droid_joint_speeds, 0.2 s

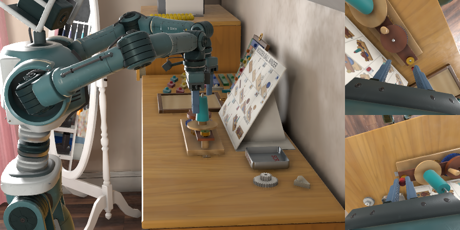R joints 116 18 -108 82 -65 85 -121, 496 -61 1175, 1 -1 -100, 1 100 -1, 17. L joints 113 32 -109 76 -70 89 -101, 545 201 1167, 0 0 -100, -63 78 0, 60. Torso joints 501. Base. Camera 333 -1754 1660, 5 96 -28, 100 -6 -1

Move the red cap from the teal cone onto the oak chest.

[-0.14, 0.57, -0.21, 0.69, -0.31, -0.33, 0.08, 1.00, 0.10, -0.44, 0.27, -0.19, 0.10, 0.26, -0.63, 0.46, -0.002, 0.000, 0.000, 0.00]
